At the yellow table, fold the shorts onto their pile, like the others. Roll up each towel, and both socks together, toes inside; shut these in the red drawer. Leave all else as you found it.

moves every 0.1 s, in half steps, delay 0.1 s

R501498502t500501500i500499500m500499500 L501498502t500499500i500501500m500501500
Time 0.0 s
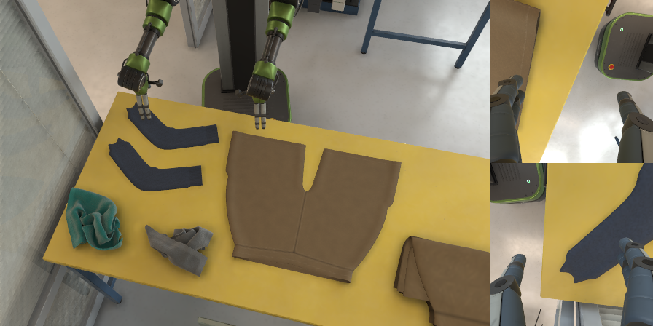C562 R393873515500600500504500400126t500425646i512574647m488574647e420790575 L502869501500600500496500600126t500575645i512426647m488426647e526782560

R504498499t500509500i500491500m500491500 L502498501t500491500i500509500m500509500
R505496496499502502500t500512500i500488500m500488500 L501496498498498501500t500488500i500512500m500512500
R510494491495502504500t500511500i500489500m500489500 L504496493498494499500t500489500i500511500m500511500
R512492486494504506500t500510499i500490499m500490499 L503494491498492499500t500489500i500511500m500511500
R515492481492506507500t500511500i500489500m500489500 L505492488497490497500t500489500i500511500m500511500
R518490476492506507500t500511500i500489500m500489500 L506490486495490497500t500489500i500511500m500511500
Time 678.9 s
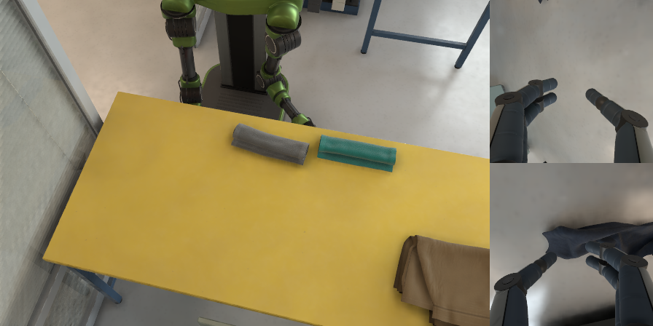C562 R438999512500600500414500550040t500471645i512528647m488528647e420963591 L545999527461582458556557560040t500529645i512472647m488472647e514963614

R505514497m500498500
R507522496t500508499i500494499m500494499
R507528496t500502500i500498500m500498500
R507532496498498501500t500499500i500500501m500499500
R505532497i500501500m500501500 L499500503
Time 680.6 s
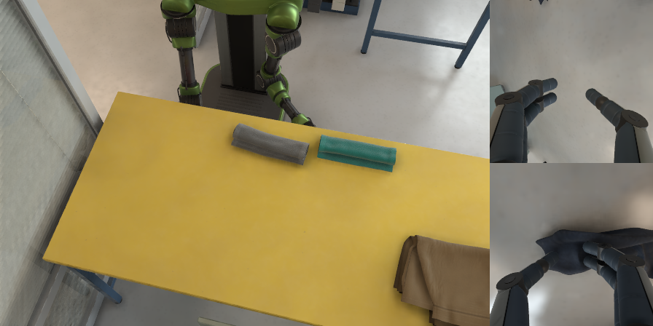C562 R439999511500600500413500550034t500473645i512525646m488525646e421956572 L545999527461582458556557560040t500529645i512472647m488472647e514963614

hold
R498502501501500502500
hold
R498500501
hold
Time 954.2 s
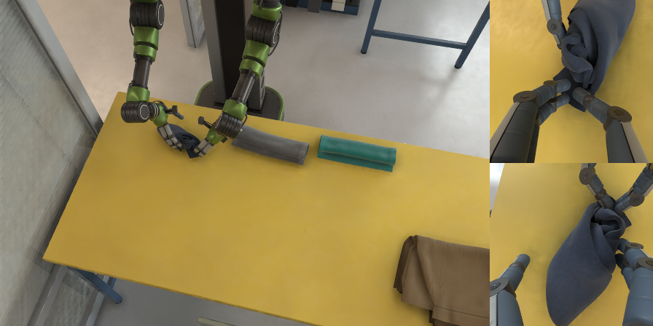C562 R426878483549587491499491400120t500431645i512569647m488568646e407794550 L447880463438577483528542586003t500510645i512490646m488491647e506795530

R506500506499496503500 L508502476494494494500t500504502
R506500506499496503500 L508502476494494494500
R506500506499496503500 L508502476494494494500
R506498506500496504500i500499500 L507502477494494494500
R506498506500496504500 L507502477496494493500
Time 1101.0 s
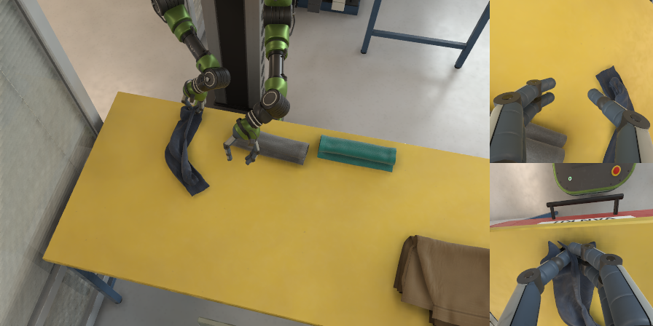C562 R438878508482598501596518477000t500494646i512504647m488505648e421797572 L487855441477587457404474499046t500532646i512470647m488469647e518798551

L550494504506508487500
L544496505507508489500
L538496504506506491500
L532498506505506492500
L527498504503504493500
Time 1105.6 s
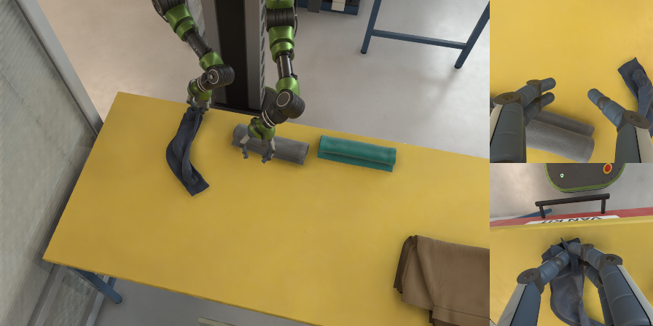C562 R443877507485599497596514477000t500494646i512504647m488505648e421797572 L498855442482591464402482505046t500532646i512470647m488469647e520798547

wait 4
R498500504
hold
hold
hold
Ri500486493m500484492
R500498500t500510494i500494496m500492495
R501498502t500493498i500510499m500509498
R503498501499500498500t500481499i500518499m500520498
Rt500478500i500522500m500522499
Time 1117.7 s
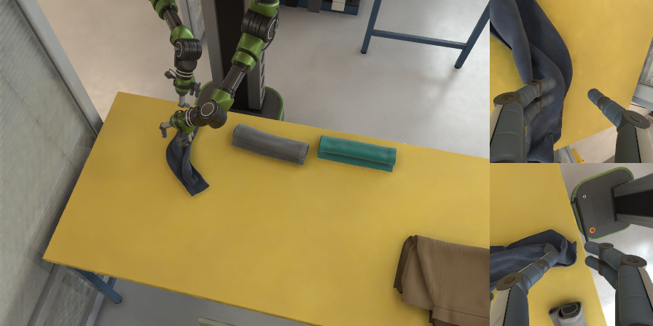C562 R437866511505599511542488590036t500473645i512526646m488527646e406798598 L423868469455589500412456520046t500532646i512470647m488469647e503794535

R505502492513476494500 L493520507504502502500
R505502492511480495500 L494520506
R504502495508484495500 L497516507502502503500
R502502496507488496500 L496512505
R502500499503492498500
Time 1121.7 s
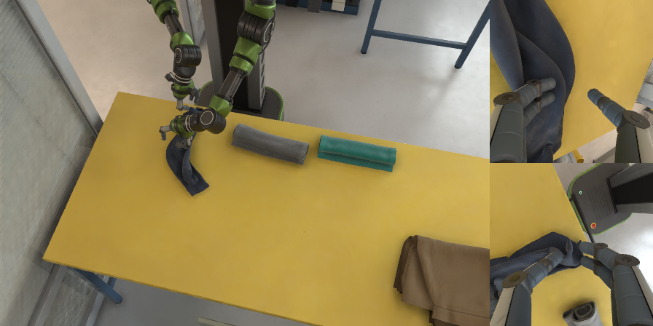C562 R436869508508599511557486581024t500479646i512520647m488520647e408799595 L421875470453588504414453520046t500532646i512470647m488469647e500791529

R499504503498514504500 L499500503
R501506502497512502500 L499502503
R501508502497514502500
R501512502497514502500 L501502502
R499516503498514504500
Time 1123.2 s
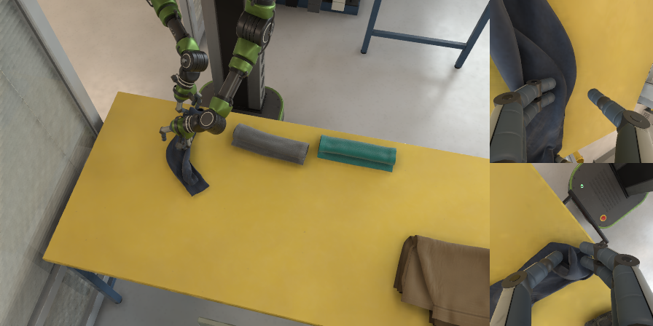C562 R435877509505600505574493566024t500479646i512520647m488520647e408799593 L421877470453588504414454520045t500532646i512470647m488470647e499791529

Lm500501500
L499500503
hold
L498502501
hold
L498502501
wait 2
Lm500499500
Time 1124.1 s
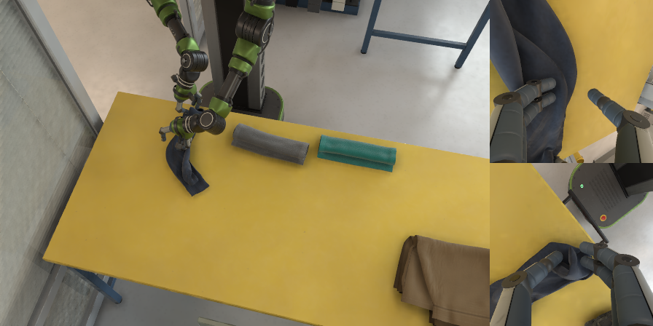C562 R435877509505600505574493566024t500479646i512520647m488520647e408799593 L420877470453588504414454520045t500532646i512470647m488470647e499791528

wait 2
R503500501t500505500i500495500m500495500 Li500499500m500498500
hold
R504500500t500505500i500495500m500495500
Rt500505500i500494500m500495500 Lm500498500
R502500499t500505500i500495500m500495500
Rt500505500i500494500m500494500 Li500499499
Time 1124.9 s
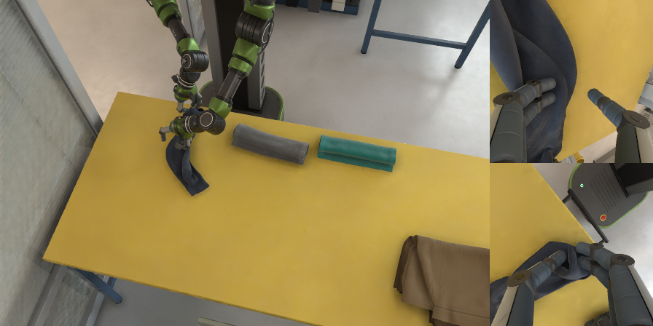C562 R436877509505600505574493566012t500485646i512514647m488514647e408799592 L420877470453588504414454520045t500532646i512470647m488470646e499791528

Rt500505500i500494500m500494500 Lm500498500
Rt500505500i500494500m500494500
Rt500505500i500494500m500494500
Rt500505500i500494500m500494500 Li500500501
Rt500506499i500494499m500493499 L501500502
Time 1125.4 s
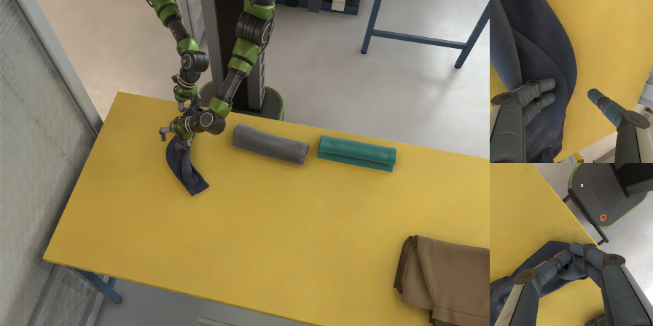C562 R436877508505600505574493566000t500492646i512506647m488507647e408799592 L420877470453588504414454520046t500532646i512469646m488470646e499791528

Rt500505499i500497499m500496499 Lm500498501
Rt500507497i500494497m500494497
Rt500510495i500492496m500491496
Rt500512494i500490496m500489495
Lm500497501
hold
Li500499500
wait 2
R502498503500502500500
R502498506500506500500
R501498509500512500500
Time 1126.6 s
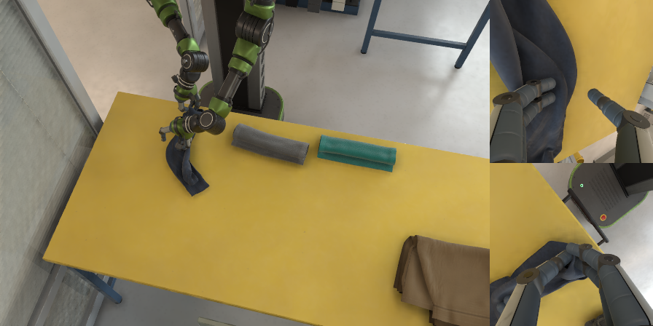C562 R436877509505600505575493566000t500493646i512502647m488506648e408799592 L420877470453588504414454520045t500532646i512470647m488470647e499791528

R500498512498518501500 Li500499500
R500498512498520504500 Lm500496501
R501498513498522504500
R503498512498522504500
R504500514498522504500 Li500499500
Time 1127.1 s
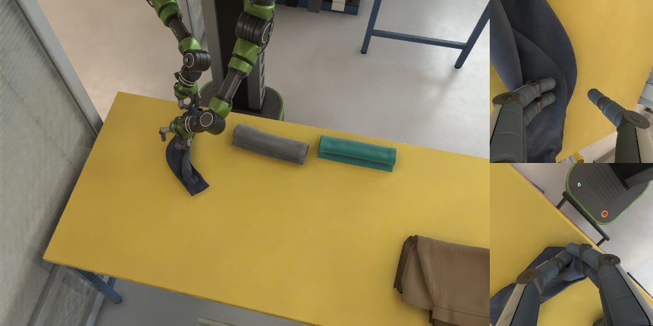C562 R436877511504600503584495554000t500493646i512502647m488506648e408799592 L420877470453588504414454520046t500532646i512470647m488470647e499791528

R504500514498522504500
R504500517498520504500
R504502517499520506500
R505502518499520506500
R506504517497522507500
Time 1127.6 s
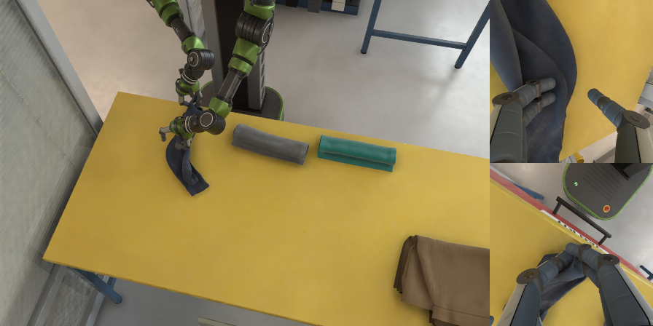C562 R436877514501600501590498543000t500493646i512501647m488506648e408799592 L420877470453588504414454520046t500532646i512469646m488470647e499791528

R506504517497520507500
R505504516499518506500
R504502514499514506500
Lm500496500
hold
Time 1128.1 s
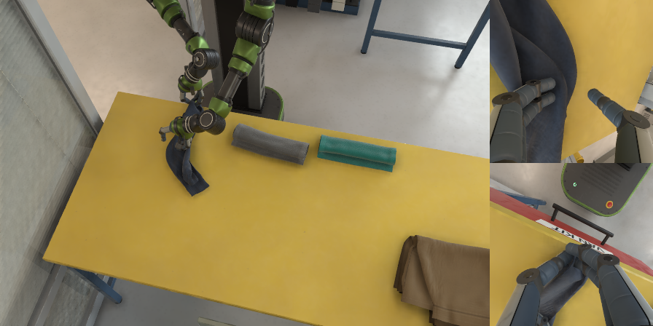C562 R437878517497600499595503530000t500493646i512501647m488506648e408799591 L420877470453588504414454520046t500532646i512469646m488470647e499791528

R501500502
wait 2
Rt500508496i500497498m500492496
Rt500497498i500508499m500503498
Rt500484499i500521500m500516499 Lm500497501
Rt500480500i500519500m500520499
Rt500483501i500519501m500518500
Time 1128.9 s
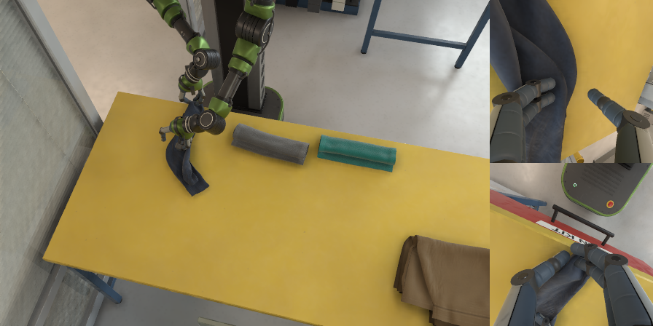C562 R437878517497600499595504530010t500485645i512512646m488513647e409799590 L420877470453588504414454520046t500532646i512469646m488469646e499791528

Rm500510500
Rt500497500i500506500m500504500
Rm500501500
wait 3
Li500499501
hold
Lm500497502
hold
Li500499500
hold
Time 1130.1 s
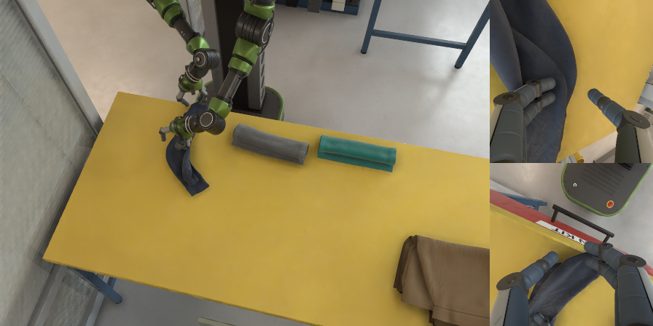C562 R437878517497600499595504530036t500473646i512526646m488526647e409799590 L420877470454588504414454520046t500532646i512469647m488470647e499791528

hold
R499490503501496497500 Lm500496500
R500480504501494497500
R499470506501488494500
R497464507501484494500 Li500499499m500496500
R498464504503478493500
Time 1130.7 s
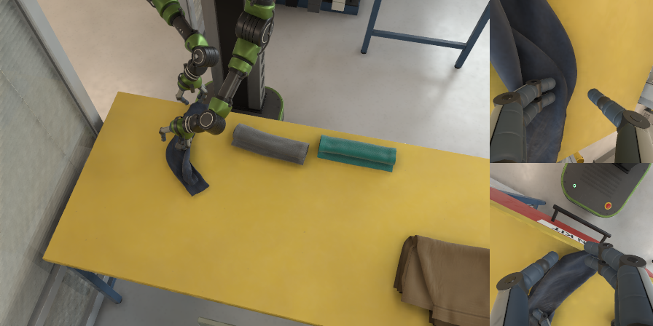C562 R437874517499600500594501535036t500473646i512526646m488526647e407799593 L420877470454588504414454520046t500532646i512470647m488470647e499791528

R499466503503472493500
R501472502503468493500
R502476499503464493500 Li500500501
R503480498503462493500
R503482498504462495500
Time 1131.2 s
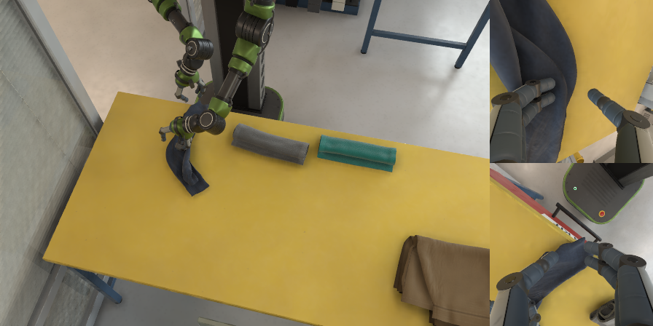C562 R437869517503600502585496553036t500473646i512526646m488526647e405798597 L420877470453588504414454520046t500532646i512469646m488469646e499791528

R505486497504462495500
R505488497502462496500
R506492498504464495500
R503492498504464495500
R503494498504464495500
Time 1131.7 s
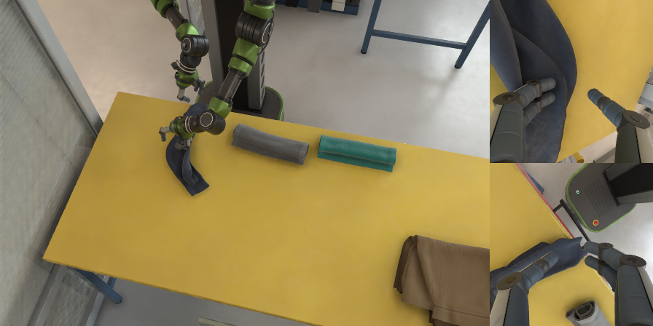C562 R438866517506600507565491576036t500473646i512526646m488526647e403798600 L420877470453588504414454520046t500532646i512470647m488469646e499791528

R502494496504464495500
R504494495504464495500
R503494493505464497500
R503496493505464497500 Li500500499
R503496493505464497500
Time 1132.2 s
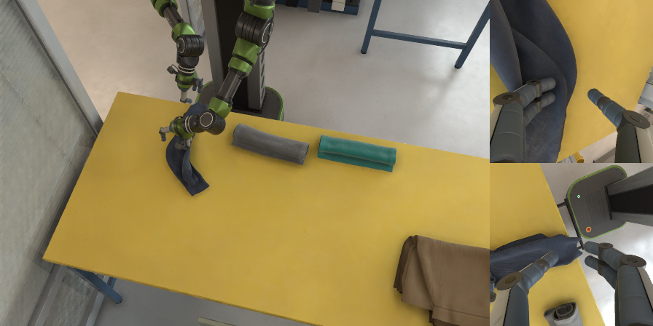C562 R439865516506599512545486588036t500473646i512526646m488526647e404798601 L420877470453588504414454520046t500532646i512470647m488469646e499791528

R501498494503468498500
R501498494503472498500 Lm500497501
R502498496503478498500 Li500500501
R501498497502484499500
R502500499503490501500
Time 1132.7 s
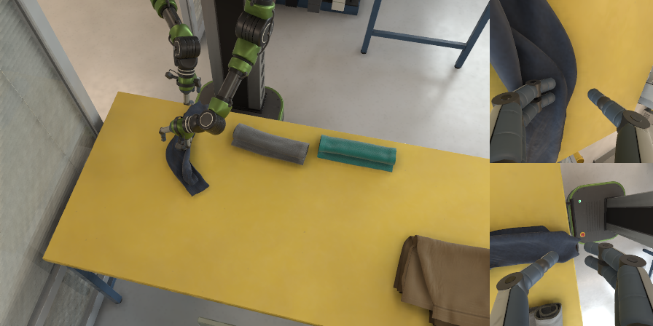C562 R439865514505599516525483595036t500473646i512526646m488526647e405798600 L420877470454588504414454520046t500532646i512470646m488470647e499791528

R501500502
R501500502500498500500
Li500499500
hold
hold
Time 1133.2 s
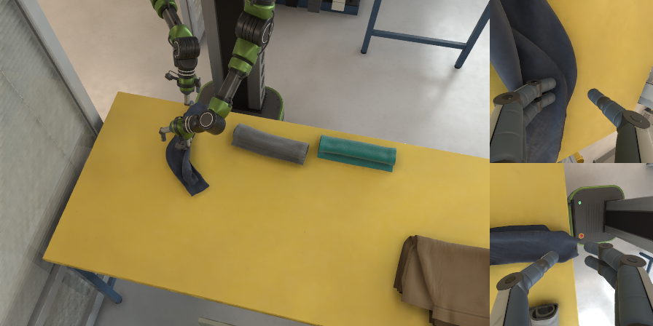C562 R439865514504598517522482596036t500473646i512526646m488526647e405798600 L420877470454588504414454520046t500532646i512470647m488470647e499791528

R491506496504500500500
R480514494509500499500
R469524489512500497500
R464530488514500496500
R464536485514500496500
R466542488512500497500
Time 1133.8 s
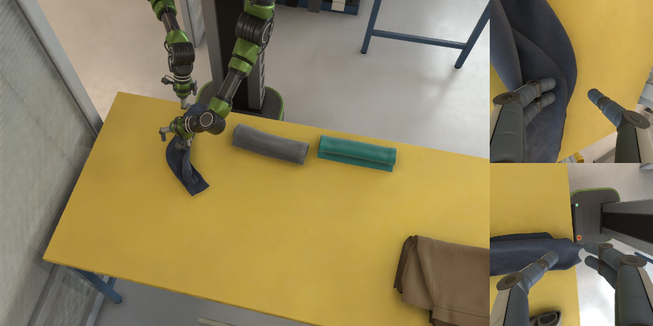C562 R434869512506597524522475594036t500473646i512526646m488526647e408799596 L420877470454588504414454520046t500532646i512470647m488470647e499791528

R473542491509500499500
R481536496507500500500
R489524498
hold
R498504501 Li500499499
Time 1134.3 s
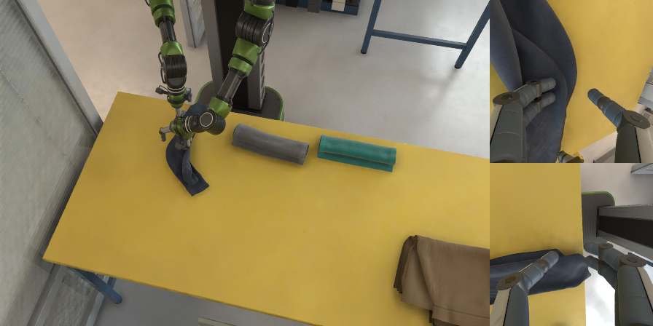C562 R429876510507595530521469593036t500473646i512526646m488526647e410799592 L420877470454588504414454520046t500532646i512470647m488470647e499791528

hold
Lm500496501
Li500500501
R501502502 Li500500501
R501506502
R503510501
R503512501499502498500
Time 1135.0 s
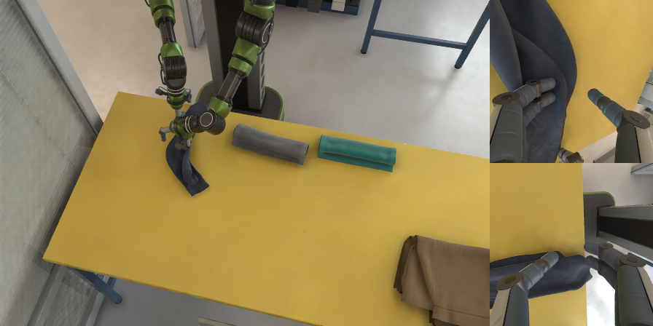C562 R429877510507595530521469593036t500473646i512526646m488526647e410799592 L420877470454588504414454520046t500532646i512470647m488469647e499791528

R503510501
hold
R501502502500500500500
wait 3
L500500500
L501500497
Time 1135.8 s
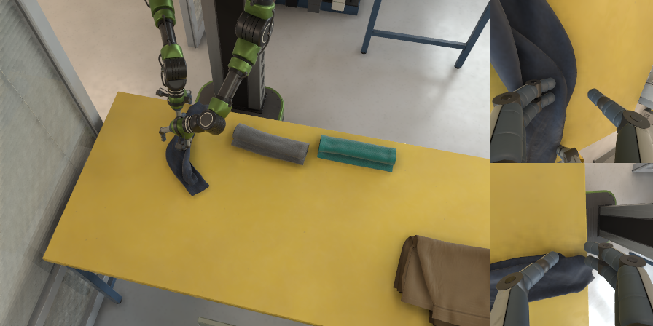C562 R429879510507595530522469593035t500473645i512526646m488526647e410799591 L420877470454588504414454520046t500532646i512470647m488469647e499791528

L500500493
L499500491
L500498488
L500498488m500497500
L500500488
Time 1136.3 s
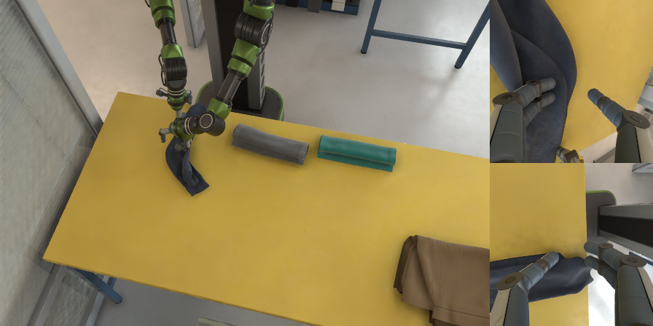C562 R429879510507595530522469593035t500473645i512526646m488526647e410799591 L420877468454588504414454520046t500532646i512470647m488469647e498789526

L499500487
L500498488
L499498491
hold
Rt500499501
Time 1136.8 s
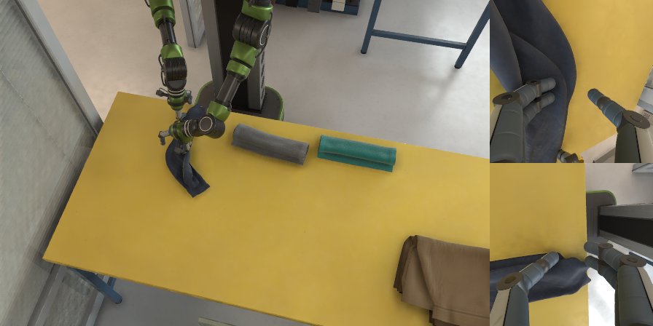C562 R429879510507595530522469593035t500473645i512526646m488526647e410799591 L420877466453588504414454520046t500532646i512470647m488469646e497788523

L500498500
Lm500498501
Rt500498500
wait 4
L500500500
L501500497
L500498493m500499501
L499498491
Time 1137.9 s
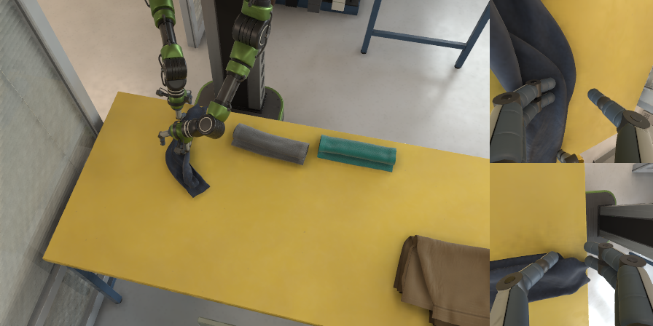C562 R429879510507595530522469593036t500473645i512526646m488526647e410799592 L420877466453588504414454520046t500532646i512470647m488469647e496788522

L498498489m500499500
L498500489
L498498489
L500498488
Rt500499500 L501498490
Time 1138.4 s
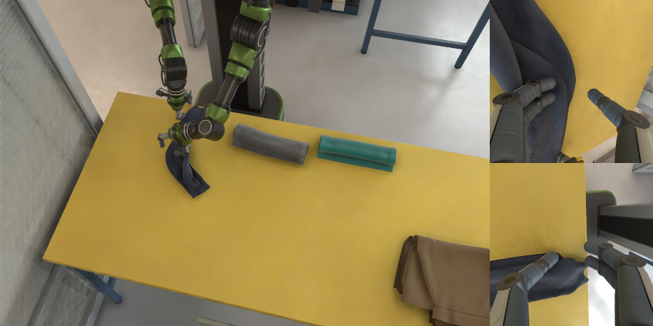C562 R429879510507595530522469593036t500473645i512526646m488526647e410799592 L420877463453588504414453520046t500532646i512470647m488470647e495786519

L501498490
Rt500500501 L499498491
hold
hold
L500498500
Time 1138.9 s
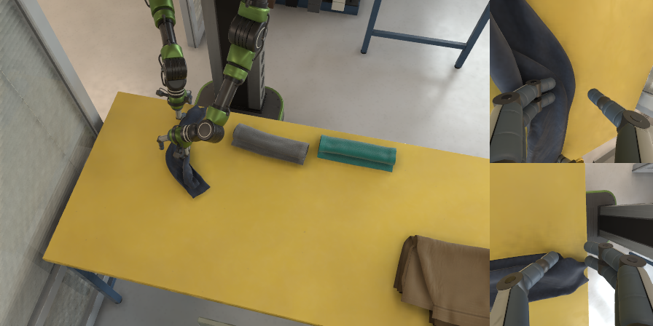C562 R429879510507595530522469593036t500473646i512526646m488526647e410799592 L419877461453588504414453520046t500532646i512470647m488469647e494783515

Rt500499500 L500498500
hold
hold
Lm500499500
hold
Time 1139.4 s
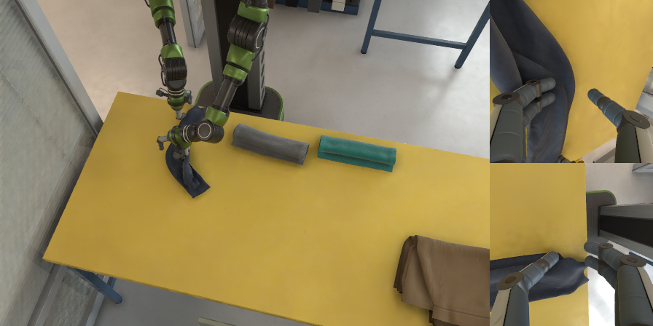C562 R429879510507595530522469593036t500473646i512526646m488526647e410799592 L419877461453588504414454520046t500532646i512470647m488469647e493783515

hold
L499488503
L497478502
L499464503
Rt500499500 L507454500499500498500m500501500
L522452493498498494500
L538456485498496489500
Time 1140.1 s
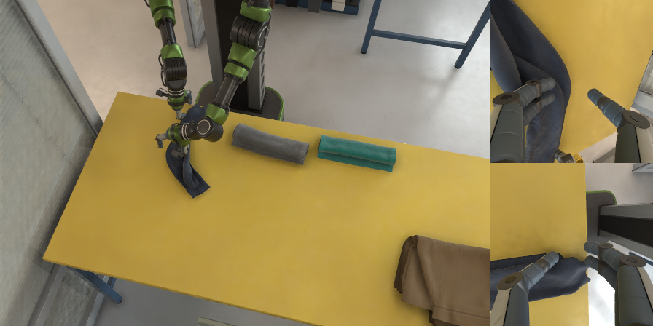C562 R429879510507595530522469593035t500473645i512526646m488526647e410799592 L419871460454589504413454520046t500532646i512469647m488469647e497788522

L551462480499496487500
L559468477499496484500
L560474476498494482500
L560480479500492481500
L558484480502490480500
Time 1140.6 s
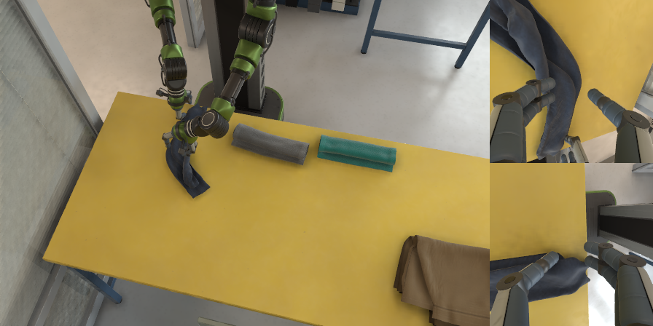C562 R429879510507595530522469593035t500473645i512526646m488526647e410799592 L429865456462593502409462518046t500532646i512469647m488470647e501790526

L558486482504488481500
L550490485504488483500
L539494490503490486500
L523496495
hold
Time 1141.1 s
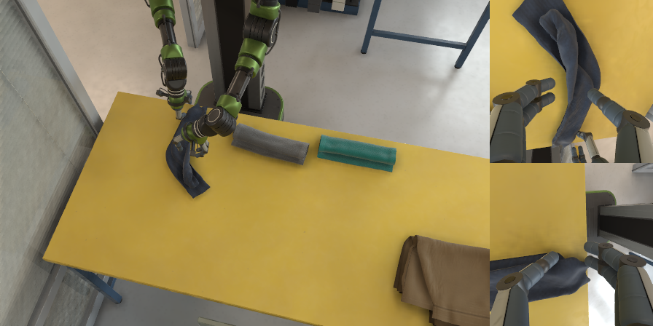C562 R429879510507595530522469593035t500473645i512526646m488526647e410799592 L440862453474597502404474510046t500532646i512469647m488470647e504792527

hold
Rt500498501
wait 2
L494506499501496497500
L487514494502492492500
L479524490503488486500
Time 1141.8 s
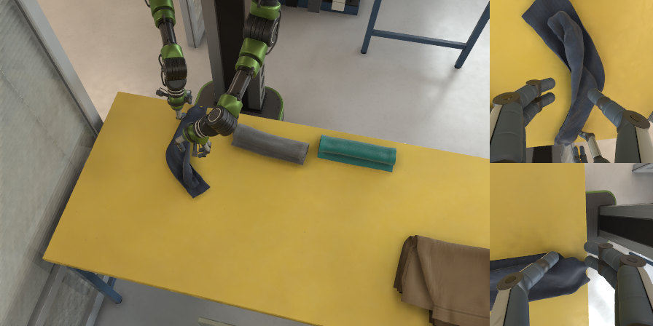C562 R429879510507595530522469593036t500473646i512526646m488526647e410799592 L442862452476597502403476508046t500532646i512469647m488470647e504791527

L475534487504486483500
L475540487504486483500
Rt500498500 L478542488504486483500
L480544491503486486500
L486546492502488489500
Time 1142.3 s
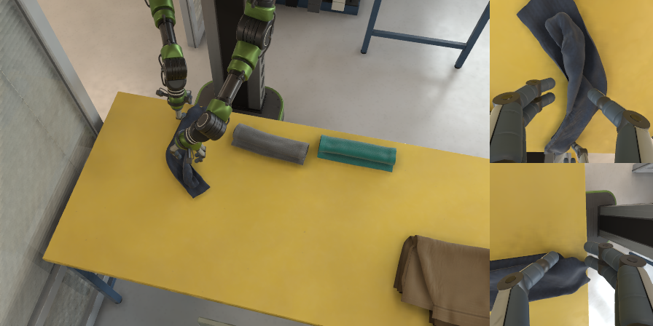C562 R429879510507595530522469593035t500473646i512526646m488526647e410799592 L437870449486599503401486498046t500532646i512469647m488470647e499788521

L488542496502492492500
L493534497501494494500
L497520499
hold
hold
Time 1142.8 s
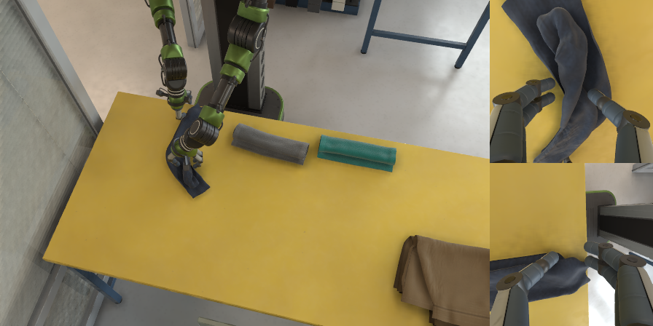C562 R429879510507595530522469593036t500473645i512526646m488526647e410799592 L435878448492600505401493492046t500532646i512469647m488470647e493782514

hold
hold
Lt500495500i500505500m500505500
hold
Lt500494500i500505500m500505500
Lt500494500i500505500m500505500
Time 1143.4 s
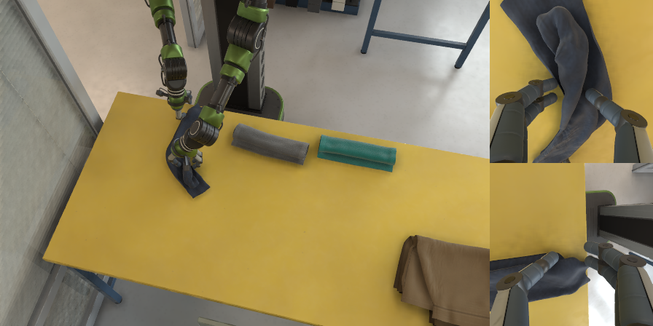C562 R429879510507595530522469593036t500473645i512526646m488526647e410799592 L435878448492600504401493492037t500527646i512474647m488474647e493782514

Lt500494500i500505500m500505500
Lt500494500i500505500m500505500
Lt500494500i500505500m500505500
Lt500494500i500505500m500505500
Lt500494500i500505500m500505500
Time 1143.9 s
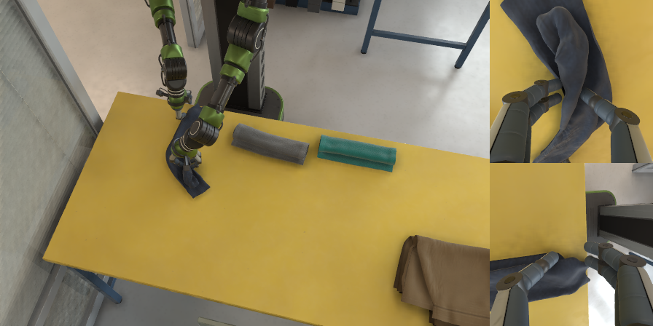C562 R429879510507595530522469593036t500473645i512526646m488526647e410799592 L435878448492600504401493492022t500519646i512480647m488480647e493782514

Lt500494500i500505500m500505500
Lt500494500i500505500m500505500
Rt500499501 Lt500494500i500505500m500505500
Lt500494500i500506500m500505500
Lt500494500i500506500m500505500
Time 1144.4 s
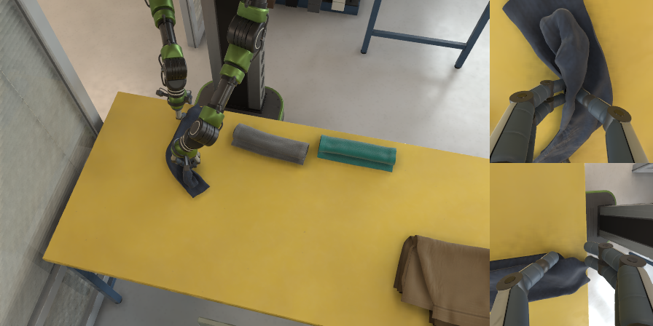C562 R429879510507595530522469593036t500473645i512526646m488526647e410799592 L435878448492600504401493492006t500510646i512487647m488487647e493782514

Rt500498501 Lt500494500i500506500m500505500
Lt500494499i500506499m500506499
Lt500495499i500508499m500507499
Lt500497499m500507499
Rt500498500 Li500503498m500508499
Lm500509498
Lt500493497i500507498m500505498
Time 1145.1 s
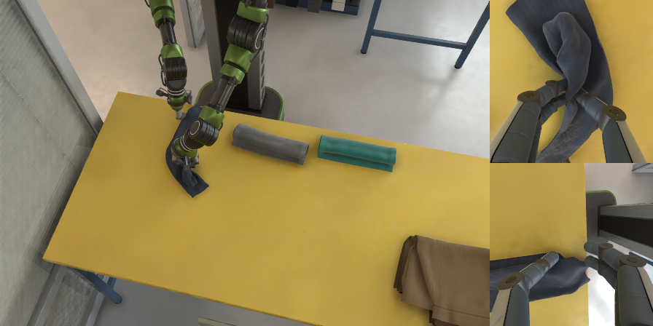C562 R429879510507595530522469593035t500473646i512526646m488526647e410799592 L435878448492600504401493492001t500509648i512491649m488492648e493782514

Lt500489495i500510497m500507496
Lt500488495i500511497m500508496
Li500510496
hold
hold
hold
hold
hold
hold
Rt500498500
hold
hold
hold
hold
hold
Rt500498501
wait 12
L500494500
L500492500
L501488497
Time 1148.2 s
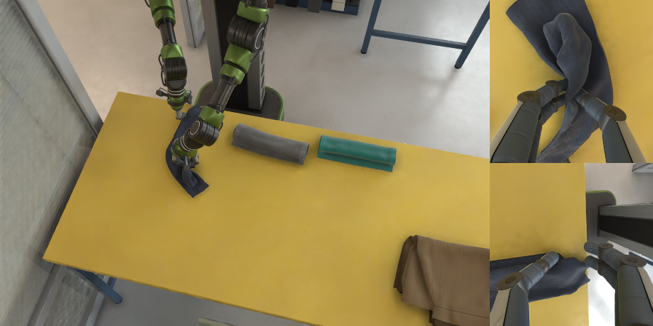C562 R429879510507595530522469593036t500473646i512526646m488526647e410799592 L435878448492600504401493492000t500508647i512491648m488492648e493782514

L501486497
L501486494
L500488493
L501490490
L500492488
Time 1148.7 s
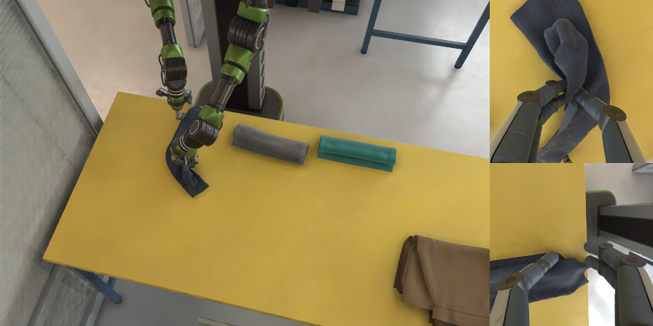C562 R429879510507595530522469593036t500473646i512526646m488526647e410799592 L435876447492600504401492492000t500508647i512492648m488492648e493782514

L500494488
L501496490
hold
L502498499
hold
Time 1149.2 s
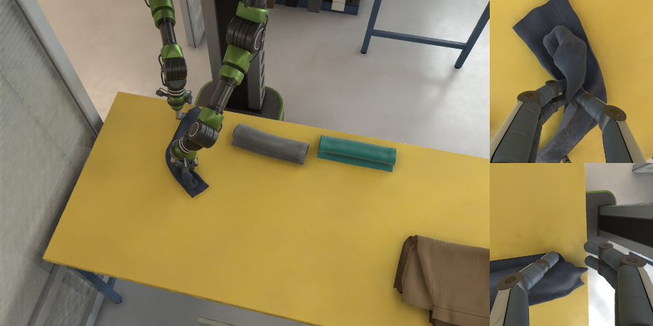C562 R429879510507595530522469593036t500473646i512526646m488526647e410799592 L435875444492600504401493492000t500508647i512492648m488492648e492780511

hold
hold
L497498499501496497500
L496498498501492497500
Rt500498500 L492498495501486497500
L491498494501482497500
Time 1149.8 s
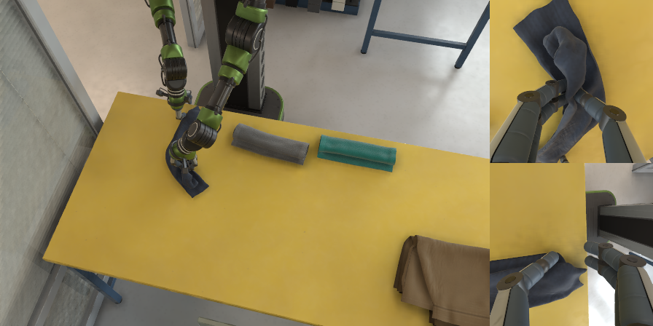C562 R429879510507595530522469593036t500473646i512526646m488526647e410799592 L434875444493600505401494489000t500508647i512492648m488492648e492779510

L491498494501480497500
L491498494501480497500
L492502495499478498500
L493504497500478500500
L494506499500478500500
